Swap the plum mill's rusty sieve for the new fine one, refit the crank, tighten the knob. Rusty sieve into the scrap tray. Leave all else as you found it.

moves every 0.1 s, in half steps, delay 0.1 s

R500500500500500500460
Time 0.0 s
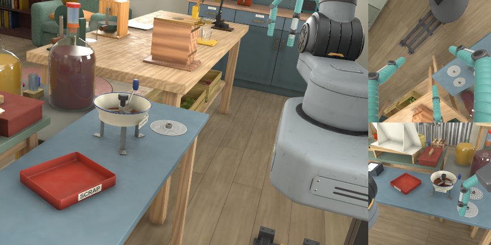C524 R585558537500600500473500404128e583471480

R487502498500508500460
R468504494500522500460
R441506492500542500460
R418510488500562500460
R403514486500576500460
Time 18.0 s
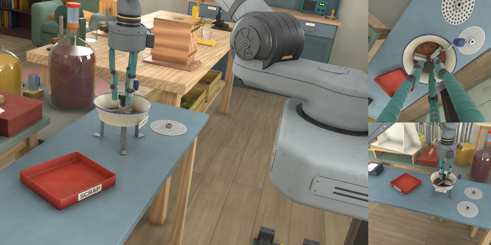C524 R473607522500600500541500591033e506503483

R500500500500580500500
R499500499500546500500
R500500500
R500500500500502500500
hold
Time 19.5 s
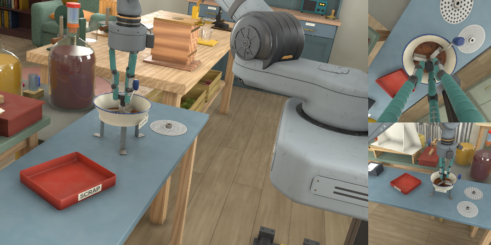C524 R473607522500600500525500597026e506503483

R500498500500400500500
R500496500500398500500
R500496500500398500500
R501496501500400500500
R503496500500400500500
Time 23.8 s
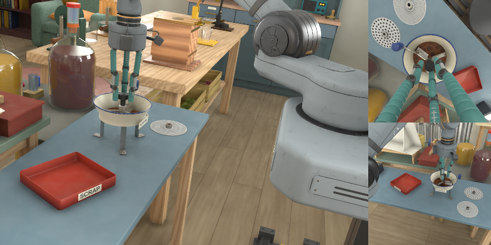C524 R473606522500600500586500448033e512502490

R500500500500610500500
R501500499500610500500
R501500499500612500500
R500500500500612500500
R499500501500610500500
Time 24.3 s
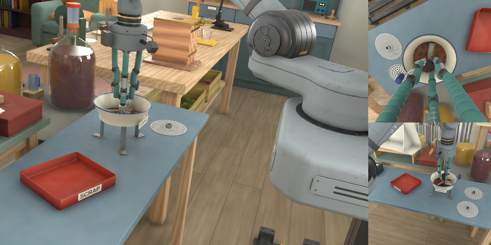C524 R473606522500600500498500400033e510501489

R500500500500610500500
R500500500500610500500
R500500500500610500500
R500500500500612500500
R500500500501612499500
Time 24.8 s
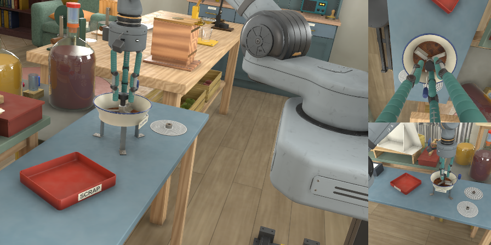C524 R473606522500600500413499451033e509501487

R500500500500610500500
R500500500500610500500
R500500500500610500500
R500500500500610500500
R500500500500610500500
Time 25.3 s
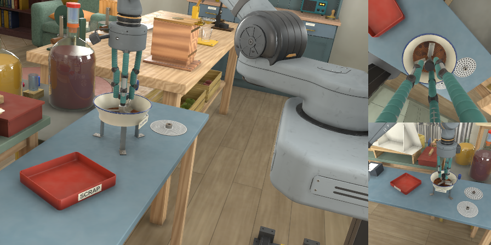C524 R473606522500600500414500551033e507502485

R500500500501612499500
R500502500501612499500
R499502499500610500500
R500500500500610500500
R499498501500610500500
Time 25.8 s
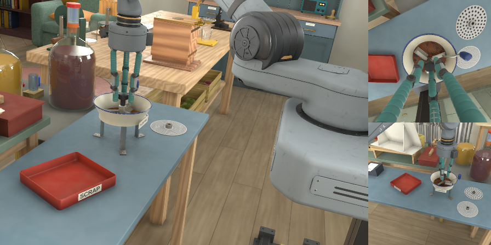C524 R473607522500600500500500600033e506503483

R500500500500608500500
R500502500500598500500
R500502500500580500500
R500500500501546499500
hold
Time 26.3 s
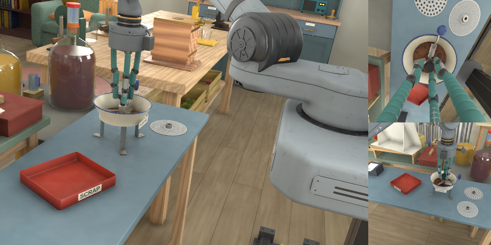C524 R473607522500600500577500564033e505505481

hold
hold
R500500500500498500482
R500500500500496500500
R500500500500482500500
R500500500500462500500
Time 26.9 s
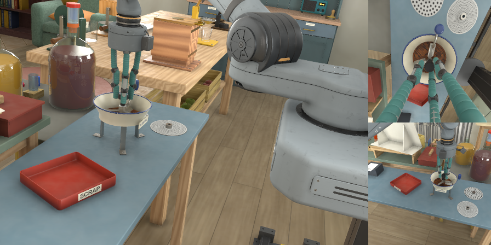C524 R473607522500600500577500563028e505505481

R500500500500438500500
R500500500500416500500
R500498500500404500500
R500498500500400500500
R500496500499400499500
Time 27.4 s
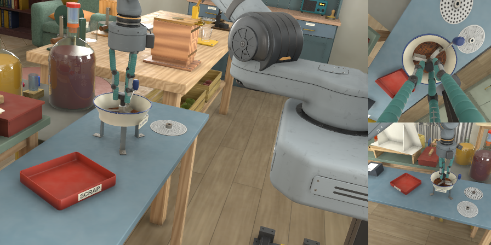C524 R473607522500600500525500597026e505504482

R500496500499400499500
R501496501500398500500
R501496501500398500500
R501496501500400500500
R501496501500400500500
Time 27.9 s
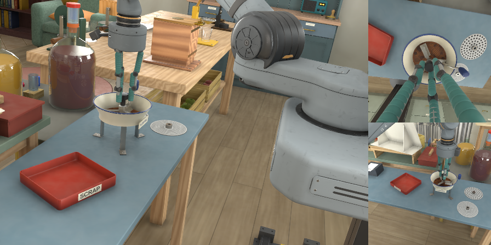C524 R473607522500600500436500577026e506502484

R501496501500400500500
R501496501500398500500
R501498501500398500500
R501498501500400500500
R501496501501400499500
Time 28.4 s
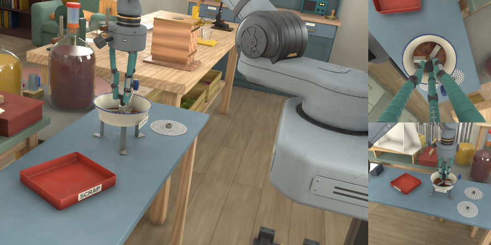C524 R473607522500600500400500493026e507501486

R501496501501400499500
R501496501500400500500
R501496501500398500500
R501498501500398500500
R501498501500400500500
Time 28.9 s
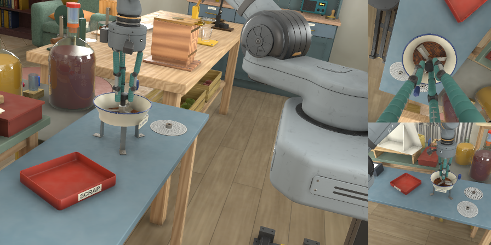C524 R473607522500600500448500415026e509501487

R501496501500400500500
R501496501500400500500
R501496501500398500500
R501496501500398500500
R501496501500400500500
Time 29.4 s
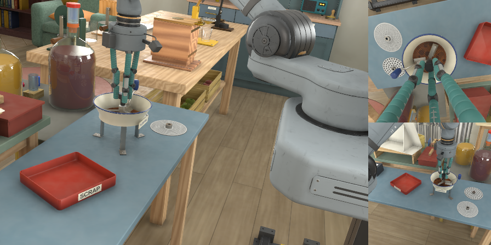C524 R473607522500600500539500408026e510501489

R501496501501400501500
R501498501501400501500
R500498500500400500500
R500500500501400499500
R500500500500408500500
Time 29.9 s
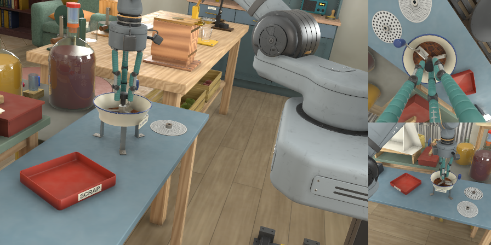C524 R473606522500600500597500477026e511501490

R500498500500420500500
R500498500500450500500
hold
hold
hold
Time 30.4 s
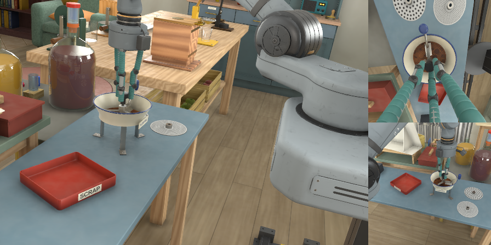C524 R473606522500600500594500534026e512502490

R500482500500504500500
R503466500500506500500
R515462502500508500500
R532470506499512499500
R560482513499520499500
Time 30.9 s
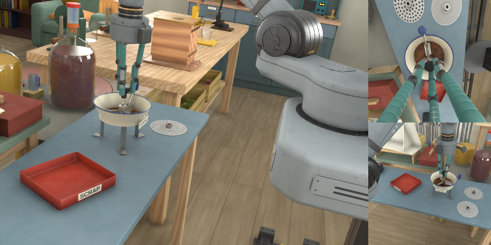C524 R474600522500600500595500530028e514498489

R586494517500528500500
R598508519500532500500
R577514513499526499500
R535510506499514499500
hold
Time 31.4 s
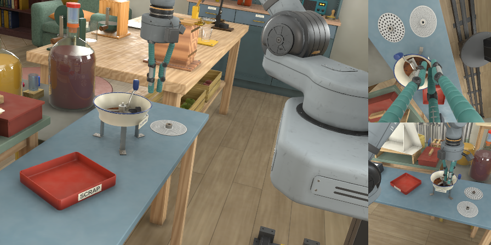C524 R495599526500600500600500507015e527490492

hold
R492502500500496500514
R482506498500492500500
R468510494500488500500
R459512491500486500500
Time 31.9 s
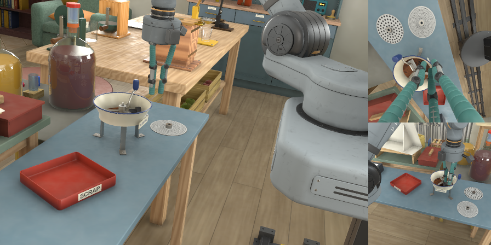C524 R493600526500600500600500508021e526491492

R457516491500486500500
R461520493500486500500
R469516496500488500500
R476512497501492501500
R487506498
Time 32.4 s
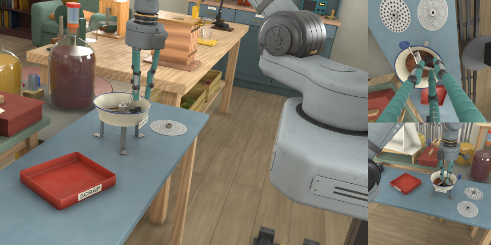C524 R483605524500600499598500521029e519497492

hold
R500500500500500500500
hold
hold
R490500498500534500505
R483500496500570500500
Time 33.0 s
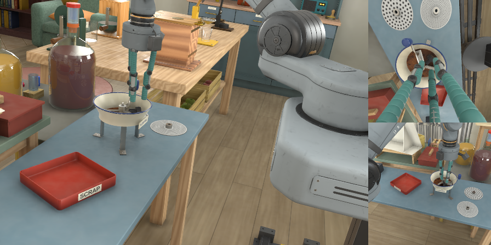C524 R481605524500600500597500522029e518498491

R482500495500588500500
R486500497500596500500
R487500498500598500500
R487502498500598500500
R487502498500600500500
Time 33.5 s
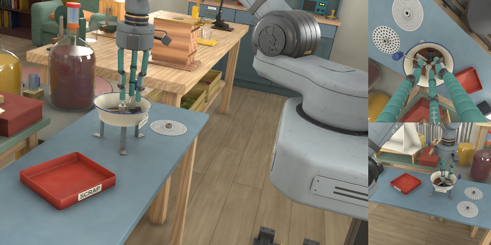C524 R477605523500600500584500446034e514499490

R487500498500598500500
R485500498500592500500
R482500495500580500500
R487502495500548500500
hold
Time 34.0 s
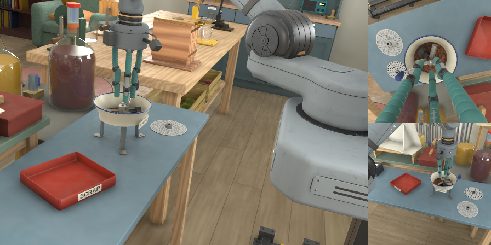C524 R473606522500600499513499401034e510501488

hold
R501498501
hold
hold
hold
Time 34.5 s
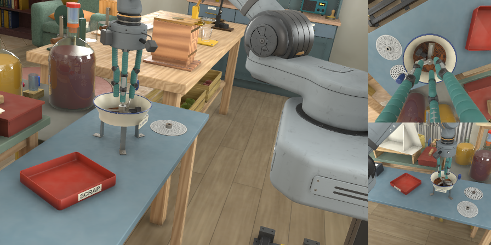C524 R473606522500600500506500400034e510501488

R500512500
R500526500
R500532500
R500532500
R500524500
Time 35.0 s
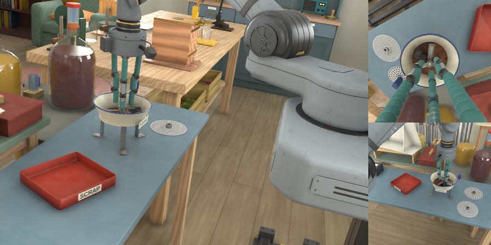C524 R473611522500600500506500400034e508503489

R500516500
hold
R500502500
hold
R500500500501500499465
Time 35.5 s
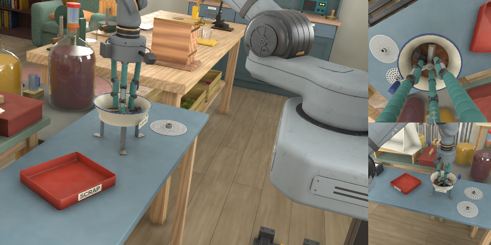C524 R473614522500600500506500400034e507505490

hold
hold
hold
hold
hold
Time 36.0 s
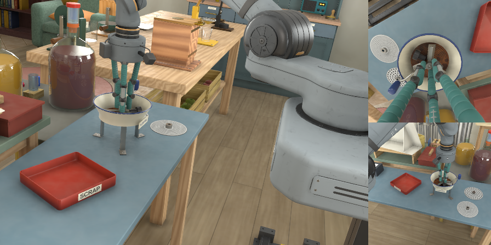C524 R473614522500600500506500400020e507505489

hold
hold
hold
hold
R500484500
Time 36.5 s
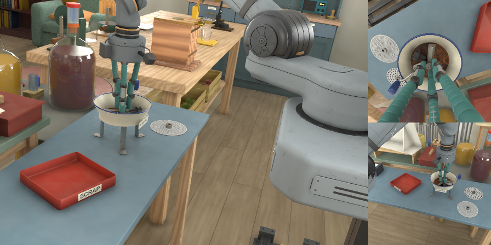C524 R473614522500600500506500400020e507505489

R500466500
R500452500
R500448500
R501444499500500500500
R505444490500502500500
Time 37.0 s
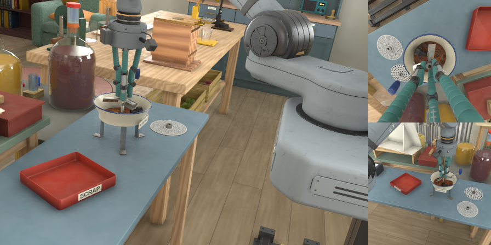C524 R473603522500600500506500400020e509500487

R516450470500504500500
R527458446500506500500
R537470425500510500500
R544484411499512499500
R545500407499512499500
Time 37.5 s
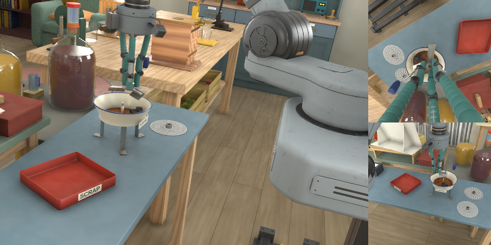C524 R479592509499600501500501400020e516487478

R544514409499512499500
R541528420499512499500
R533542435497510497500
R520554460497506497500
R509564481
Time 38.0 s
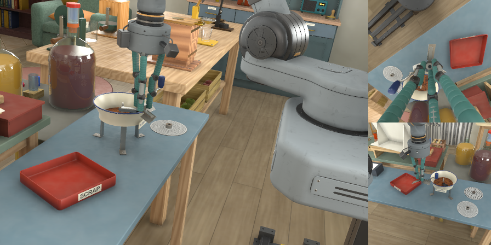C524 R489600488500600500489500401020e520479466

R505580493500502500500
R501594499
R499598501
R499594501
R500576500
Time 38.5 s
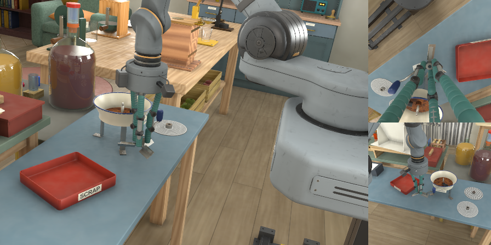C524 R490624487500600500488500401020e507492474

R500554500
R500534500
R500520500
R500508500
hold
